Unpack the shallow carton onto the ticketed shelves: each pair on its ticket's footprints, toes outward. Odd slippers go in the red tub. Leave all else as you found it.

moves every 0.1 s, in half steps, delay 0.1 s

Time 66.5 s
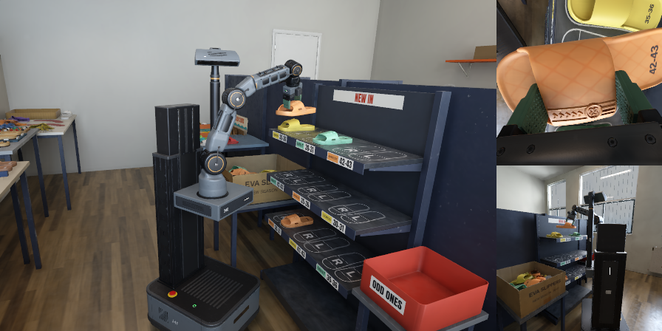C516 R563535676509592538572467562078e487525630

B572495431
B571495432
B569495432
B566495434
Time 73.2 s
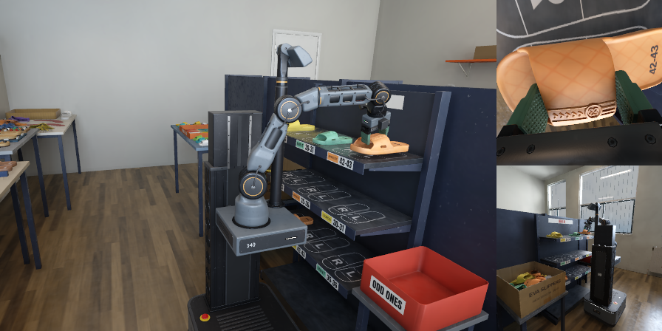C516 R629558571517592535588470537078e538526551

R500518500
R500514500500500500516
R500508500
hold
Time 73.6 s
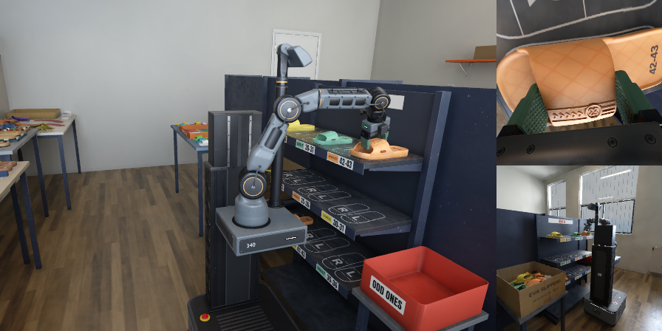C516 R629562571517592535588470537078e537526552

hold
hold
hold
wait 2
R494474492
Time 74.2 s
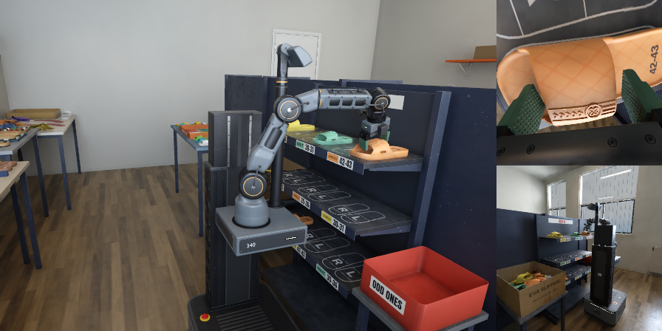C516 R629562571517592535588470537094e537526552

R489446480
R484430467500504500500
R485432458500506500500
R483450448499510502500
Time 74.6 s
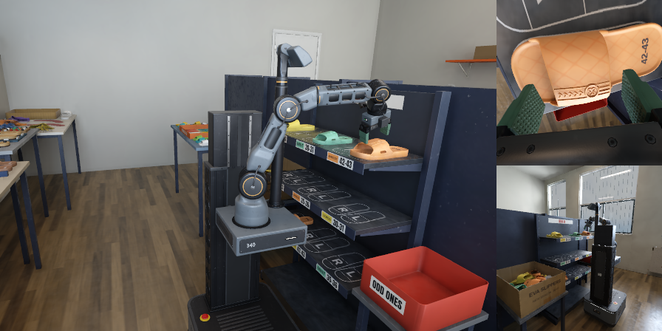C516 R627553567517592534589470536094e537526551

R483472441501514504500
R490488460
R497496487499504502500
hold
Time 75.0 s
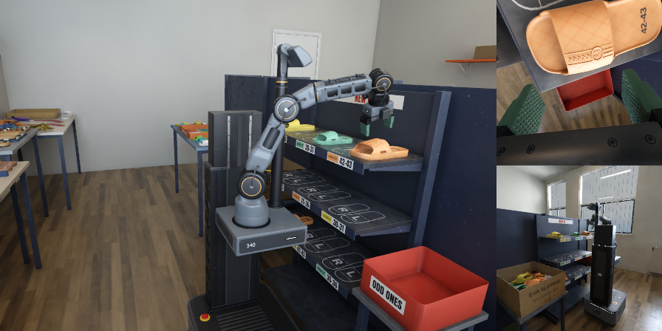C516 R624545557518592534591472529094e536526548

hold
hold
B496500503
B490500508
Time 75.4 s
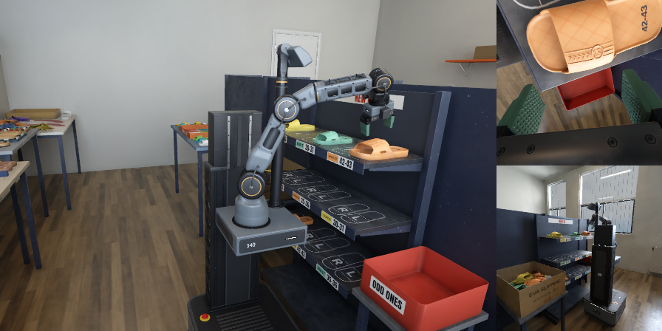C516 R624545557518593533592472528094e536526548

B483500514
B476500520
B469499525
B462499530
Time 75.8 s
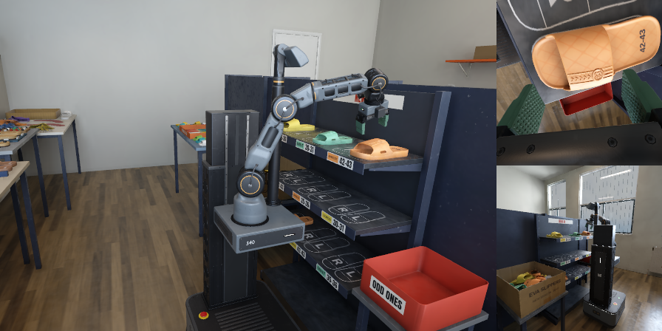C516 R622545568516593534591472532094e534526556

B456499534
R499500502 B450498539
B445498545
B441497548
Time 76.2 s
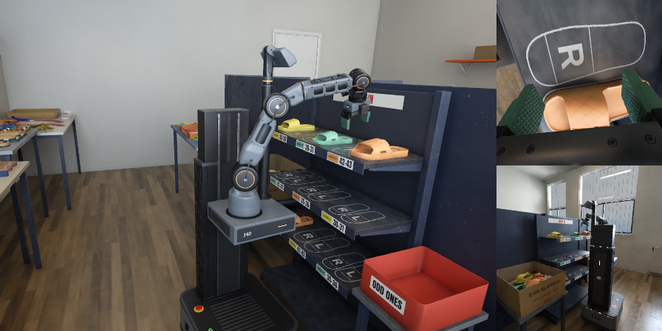C516 R614545597513593535587472541094e527526576

B438497551
B434497554
R497498501 B431497555
R497498501 B429496558
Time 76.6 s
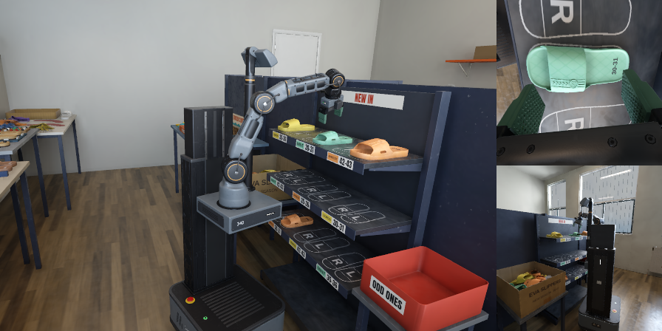C516 R596545639507593537579473554094e513526604

B428496559
B427496558
B428496558
B429496558
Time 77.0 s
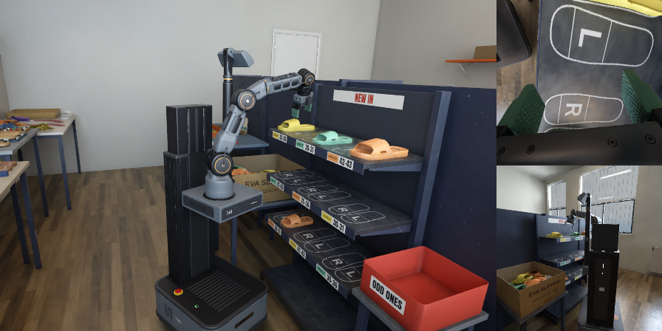C516 R567545682500593537568473568094e492526633

B431496556
B433496554
B436496552
B440497547
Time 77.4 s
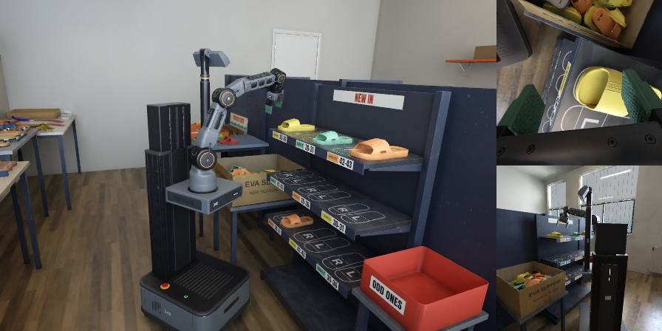C516 R532545719494593537556473579094e467526658

B444497543
B449498540
B455498537
B461498532
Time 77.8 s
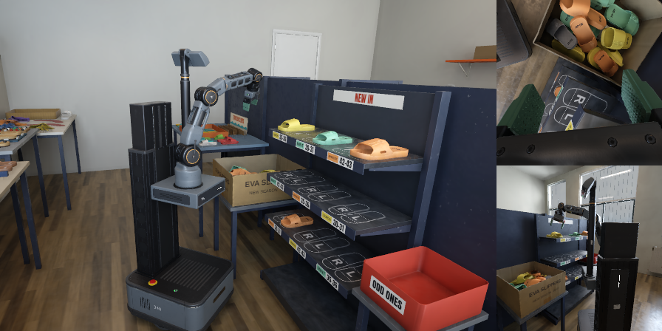C516 R499545744489593536544473585094e444526674

B467498527
R502500499 B473499519
B480499512
R503500497 B488499507
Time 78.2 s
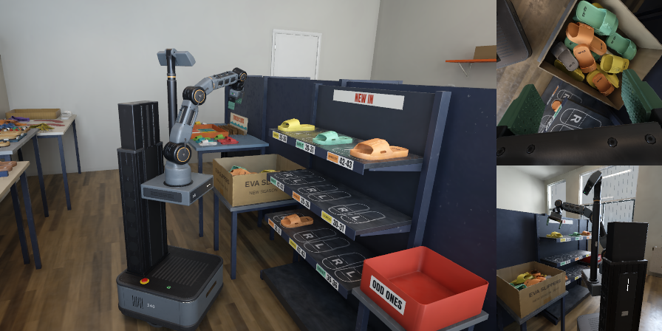C516 R477545757486593534536472589094e428526683

hold
hold
hold
R500500500
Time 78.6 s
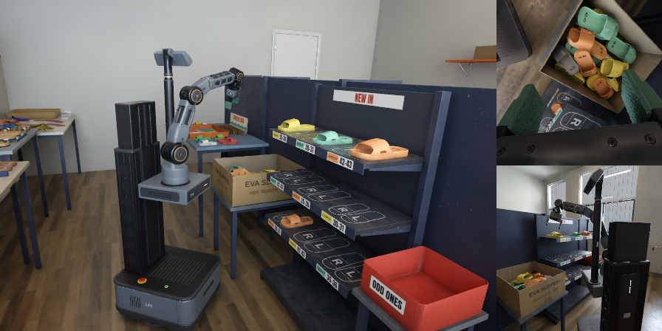C516 R474545758485593534536472589094e425526684

hold
hold
hold
hold
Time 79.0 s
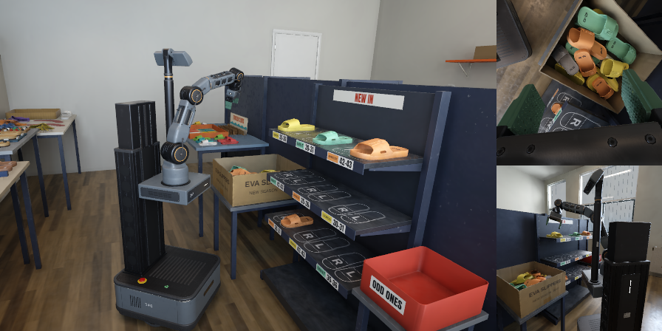C516 R474545759485593534535472589094e425526684

hold
R507522517496506500500
R512546534493512499500
R518572551488518498500
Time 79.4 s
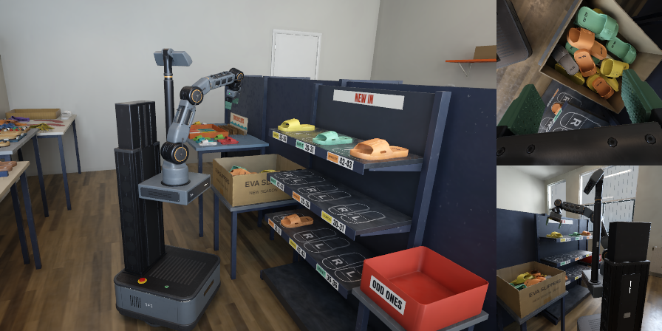C516 R474547760486593534537473589094e426526685

R518584558486522497500
R517598565485524496500
R516606567484526494500
R514608568483528492500
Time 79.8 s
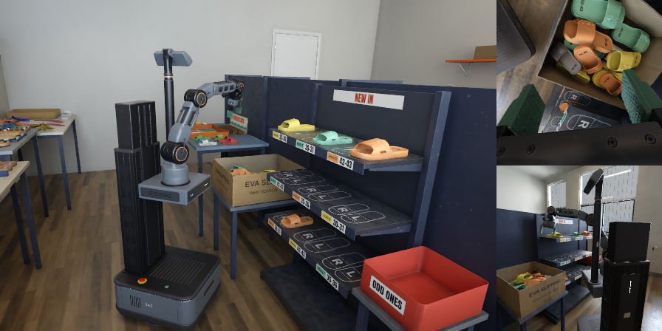C516 R478565772492596526550482585094e430531694

R512608569485530491500
R510610565487528490500
R509612561488526488500
R505616559490522487500
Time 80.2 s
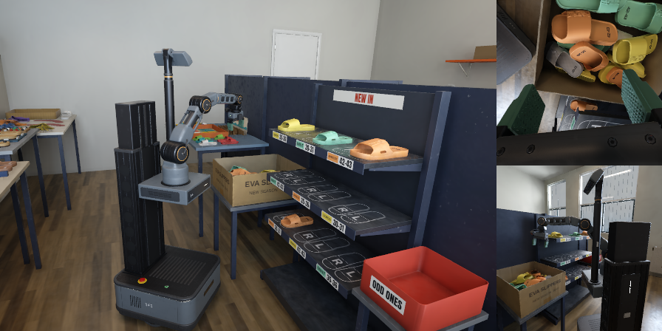C516 R481588786502599514566488575094e434541708

R501618554493520488500
R498622542495516489500
R495626535497512493500
R491628524498508494500
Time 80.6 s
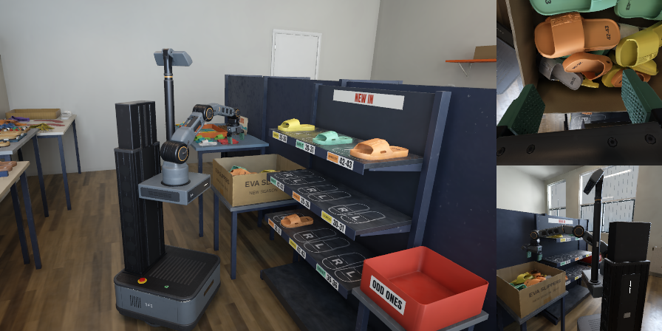C516 R481614798513599506575486565094e435554720

R491628515498504496500
R490618507499502498500
R489606500
R495584498
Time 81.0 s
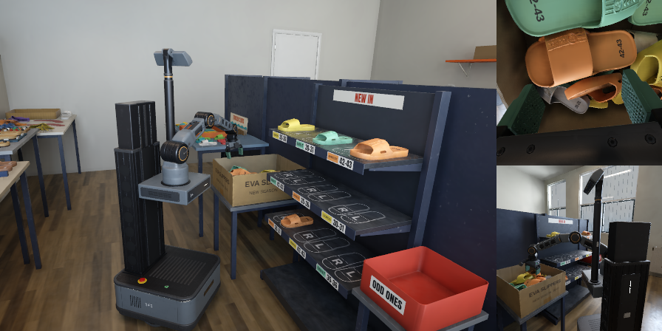C516 R479641801515599504577486562094e436565727

R500562500
R503534501
hold
hold
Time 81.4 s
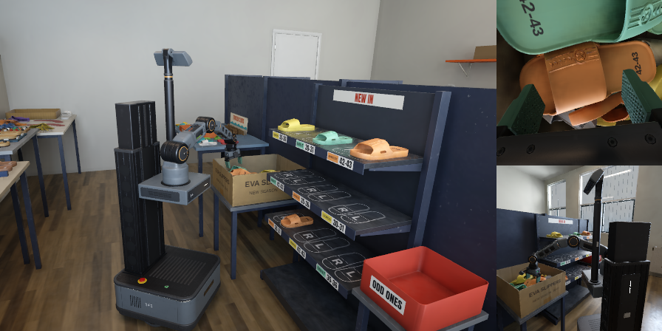C516 R478656801515599504577486562094e437572730

hold
R500516496498500501500
R499532492497498503500
R502538495
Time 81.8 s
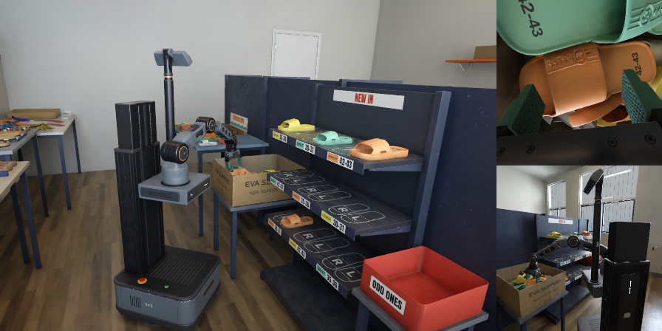C516 R478657801515599504577486562094e437572730

R504532498
R503526501
R503522501
hold
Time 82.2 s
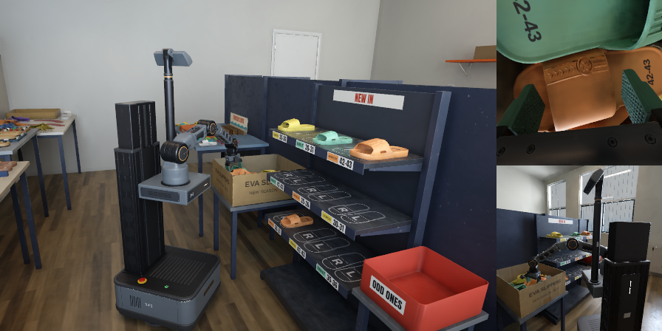C516 R479664800514599503577487563094e438577731

hold
hold
R499500498500500500460
R500500500500500500460
R500500500500500500460
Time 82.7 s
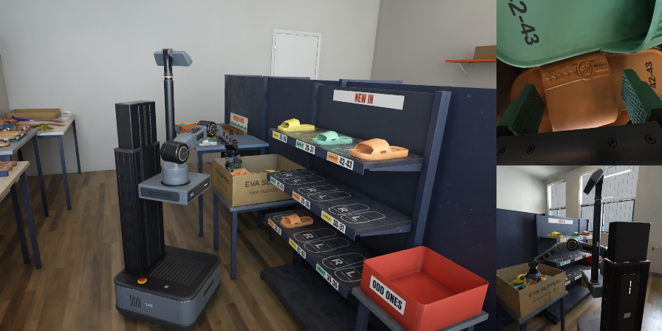C516 R479665800514599503577487563094e439578731

hold
hold
R500500500500500500460
R500500500500500500490
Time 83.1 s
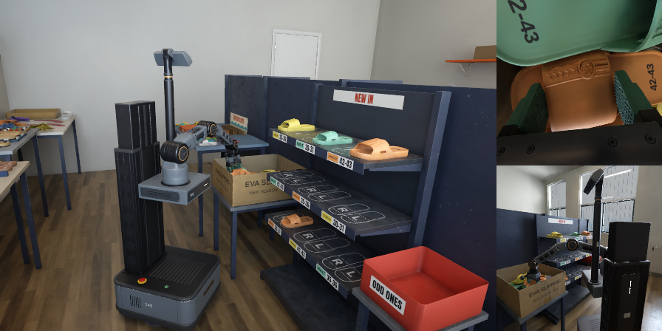C516 R479665800514599503577487563078e439578731

R500500500500500500490
R502488499500500500490
R504466500
R504442500
R506430499
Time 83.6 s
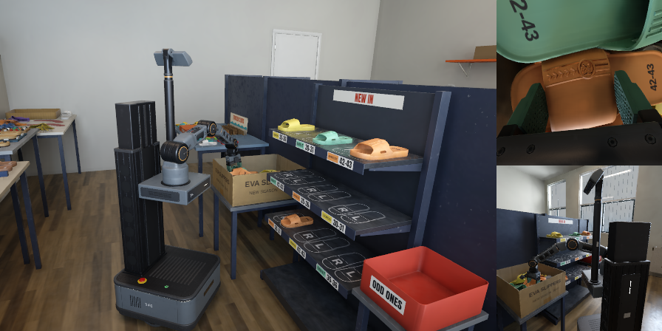C516 R479663800514599503577488563078e439576731

R506442499
R504470500
hold
R500500500
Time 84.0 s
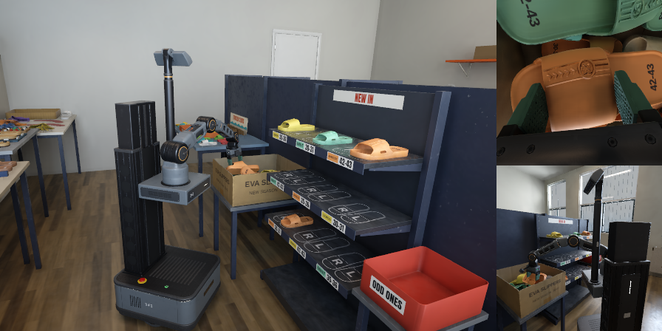C516 R480652801514599503577487563078e438571729

R499500498499500498500
hold
hold
hold
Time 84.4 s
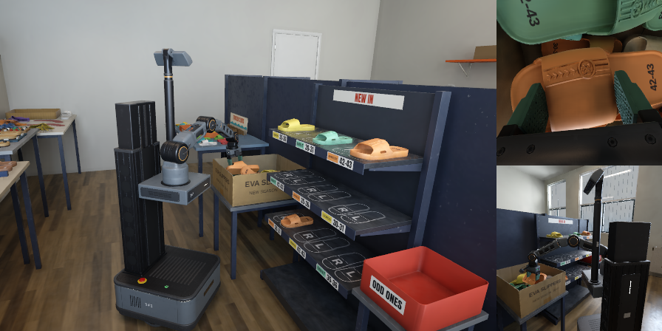C516 R480652800514599503577487563078e438571729

R503472501
R507442501
R507414501500500500500
R503400501501498502500
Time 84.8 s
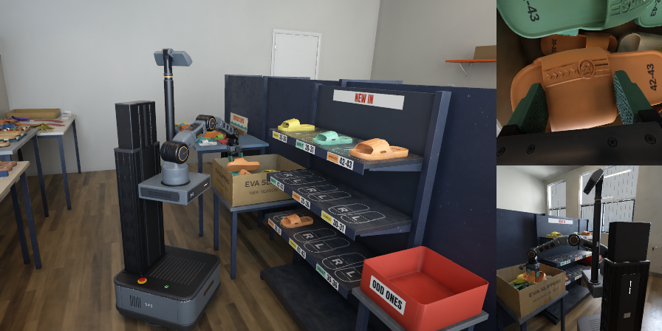C516 R481644801514599503577487563078e438568728

R497384497502496506500
R488376492503492507500
R478374485505488511500
R468376481506486515500
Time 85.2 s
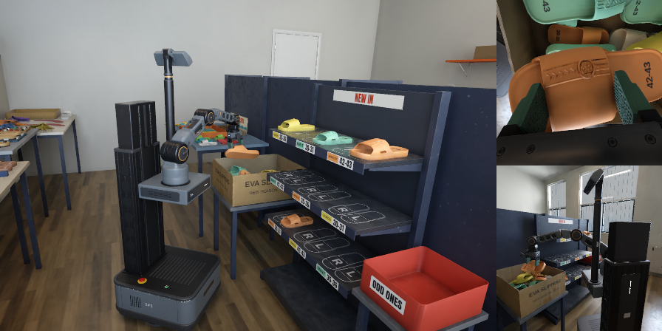C516 R480619800510599505574489566077e436559724

R459382474509484516500
R452384470512482519500
R447386468513480520500
R446390465516480522500
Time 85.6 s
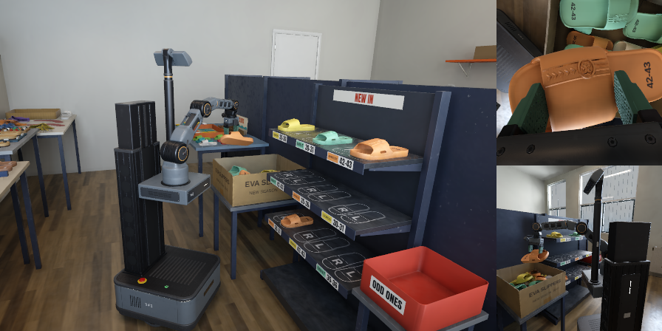C516 R471593794495599514567493574077e433546715

R443392463518480523500
R441390460521478524500
R440392461521476524500
R439392459522476521500
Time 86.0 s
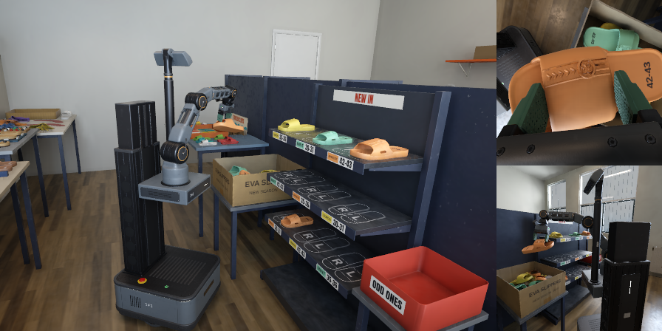C516 R458569786476594525555492583077e428535703

R440394456526474519500
R440396456528474519500
R443406459527474517500
R449416463523476514500
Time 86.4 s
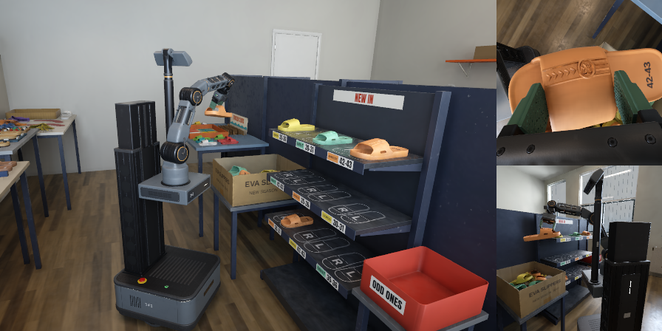C516 R445547777458583536541482590077e423528692

R461434469520480511500
R470452476517486508500
R484474487509492505500
hold
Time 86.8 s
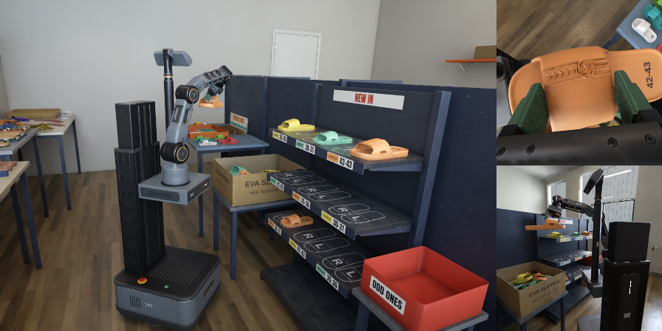C516 R437534771447574541530472591077e419525685

hold
hold
B501500500
B504500497
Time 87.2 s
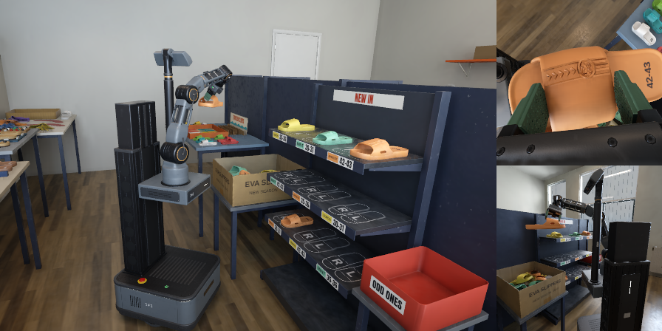C516 R437533771447574540530472591077e419524685

B510500492
B517500488
B525500487
B532500485
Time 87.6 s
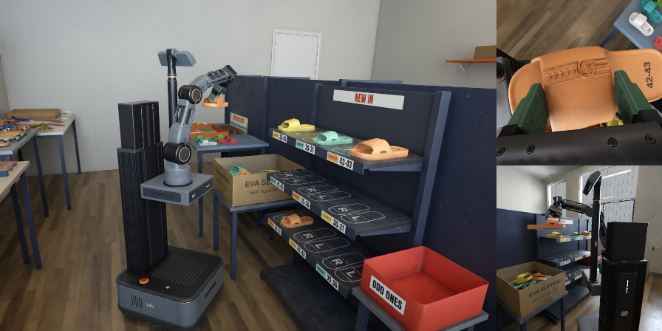C516 R447534767449574543534472590077e424524682

B538500481
B543500475
R501498497 B549500470
B554500464
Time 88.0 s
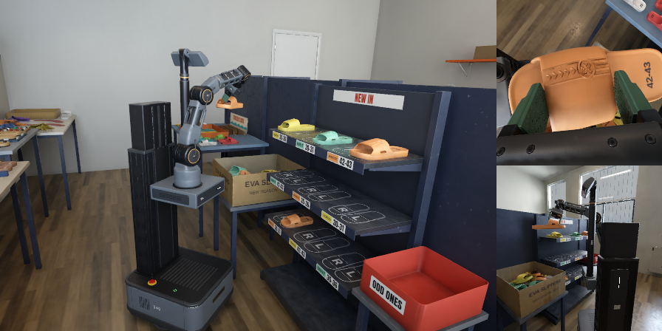C516 R471534756452574547542472587077e440524674

B559499459
B563499454
R503498498 B566499451
B568498448
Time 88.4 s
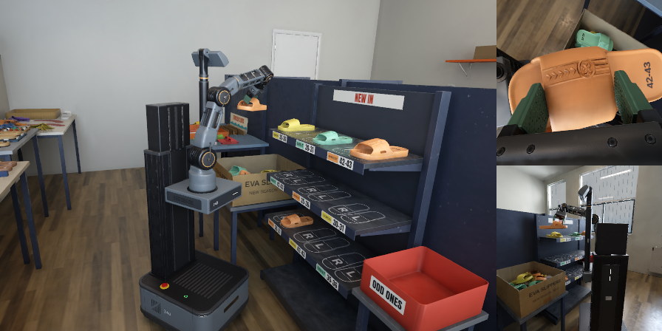C516 R507533734459574553553472580077e464524658

B570498443
R500500497 B572497443
B573497443
B572497443
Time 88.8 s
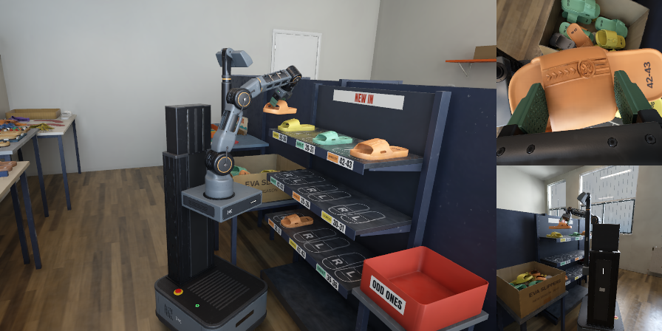C516 R545534703468574559565472570077e489524635

B571497444
B569497445
B567497447
B564497449
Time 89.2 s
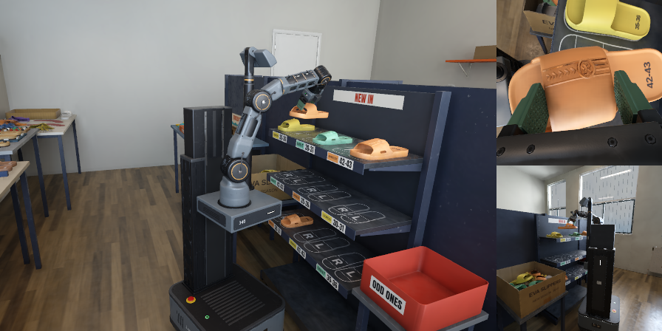C516 R577534665478574563576472559077e511524608

B560497452
B556498457
B551498462
B545498465
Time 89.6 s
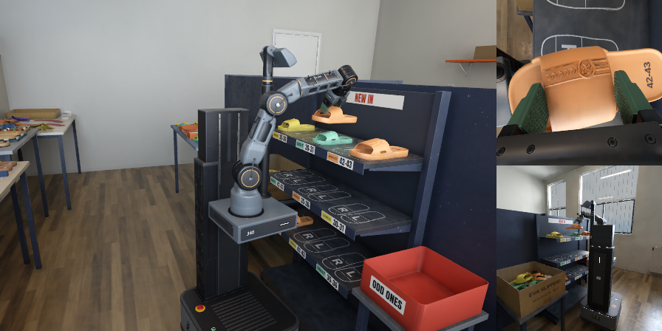C516 R599533630487574566583472547077e526524581

B539499469
B533499476
B527499480
B520499484
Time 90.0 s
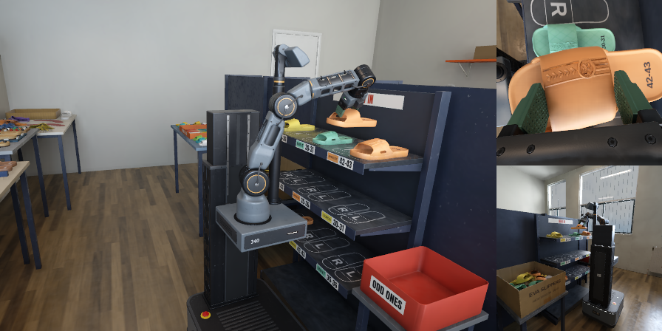C516 R610534606493574567587472540077e534524563

R499498504 B512499491
B505500496
hold
R498500499
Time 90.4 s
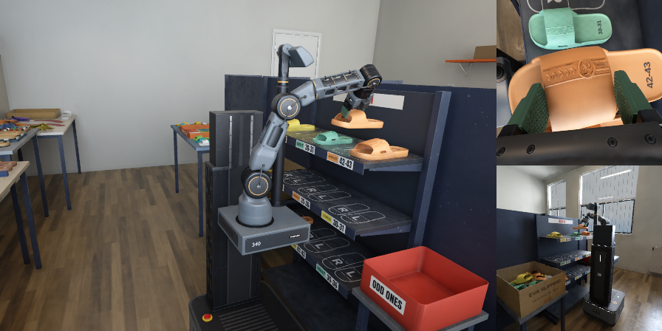C516 R613533600495574567588472538077e536524556

hold
hold
hold
hold
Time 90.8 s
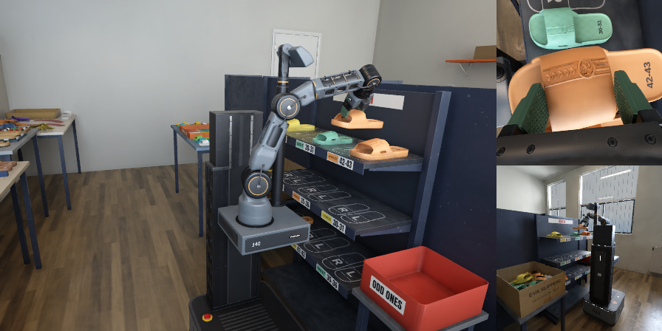C516 R613534600495574567588472538077e536524556

hold
R503518497499502497500
R508540496497504495500
R509560497498506493500
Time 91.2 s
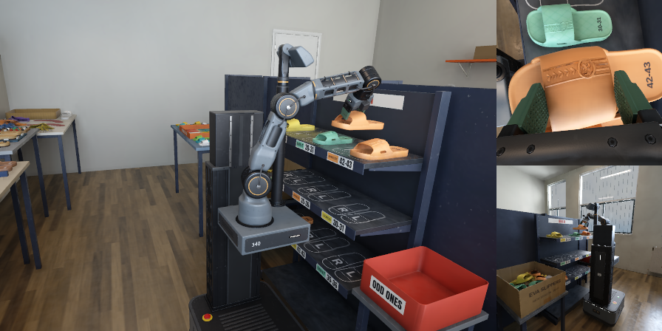C516 R613536599497575566588471537077e535524556

R513572498498506493500
R513572500
R510564501
R506548502
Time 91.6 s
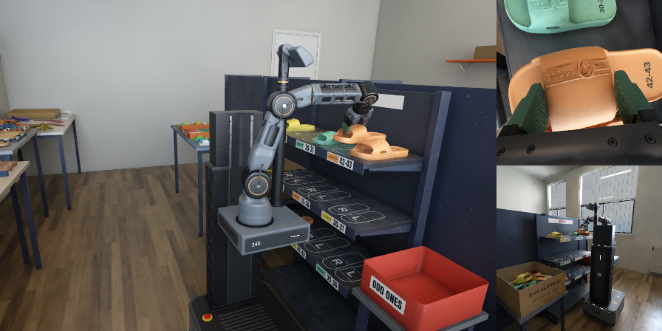C516 R616551599501576565589469534077e532523556

R502534501
R502524501
R500516500500500500517
R500508500
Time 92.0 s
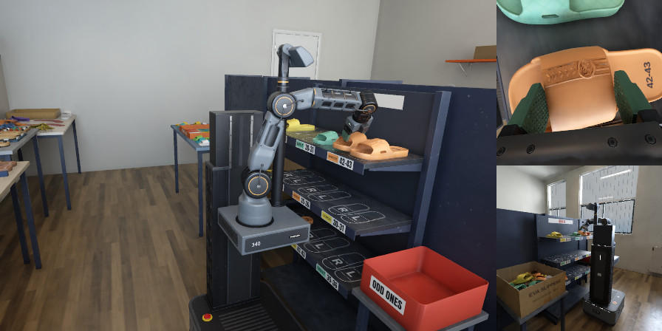C516 R616559600501576565589469534077e532523556

hold
hold
hold
hold
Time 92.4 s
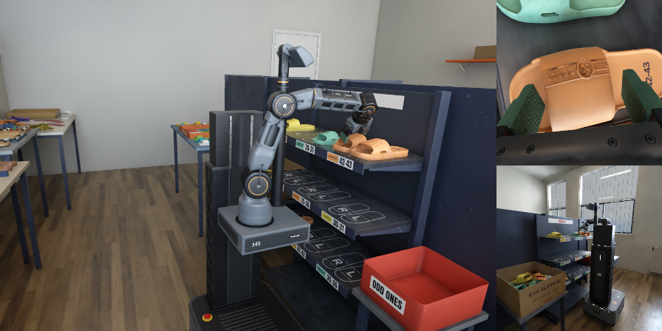C516 R616559600501576565588469534094e532523556

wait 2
R499480483
R499460464
R498446449499498497500
R496446442497496491500
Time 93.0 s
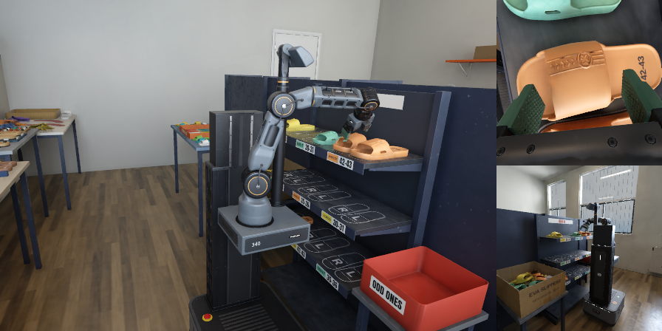C516 R616554594501576565588468535094e532523555

R491456425490488474500
R483468410483480455500
R478480405476474444500
R478488405471472442500
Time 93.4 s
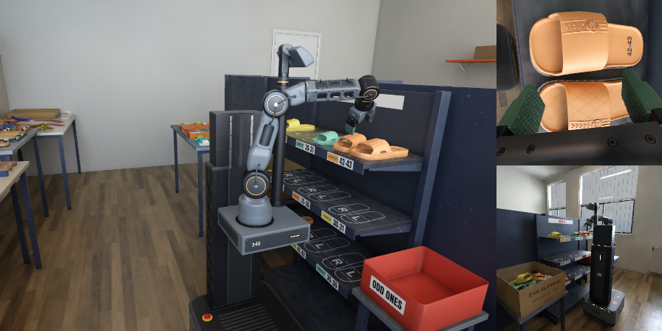C516 R614545578514579559574452547094e526522553

R484494408465470445500
R485496411460466447500
R486496413457462452500
R486494413453460457500
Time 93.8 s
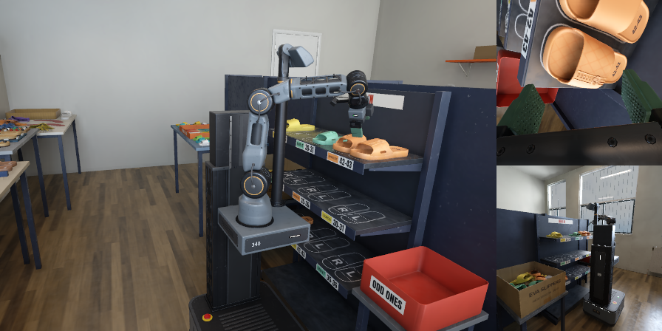C516 R610543558535583544537445575094e513520553

R484490413450458465500
R480486413450454473500
R473484414453448483500
R468482416455446490500
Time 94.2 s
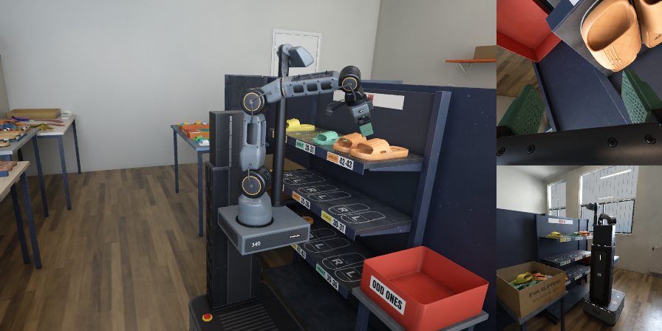C516 R606541539544586528497471596094e508520554

R465480426461448496500
R464478438470452503500
R466480449477460507500
R473486462483470507500
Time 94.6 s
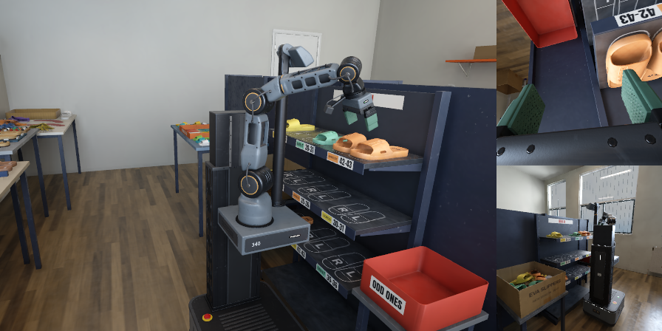C516 R598536524537591521461495592094e510520553

R483492480491482503500
R496498494497494501500
hold
hold
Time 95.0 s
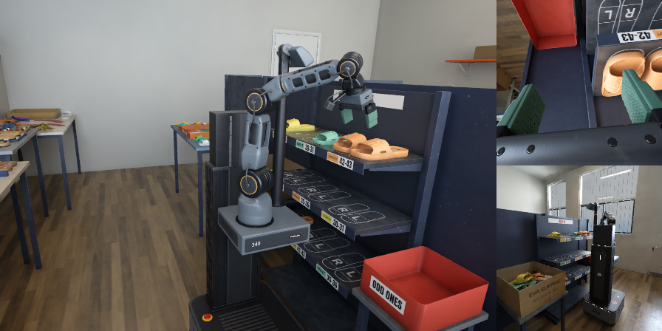C516 R596535521533593519451499587094e512520552

R500500500
B499500501
B493500504
B481500509
B467500515
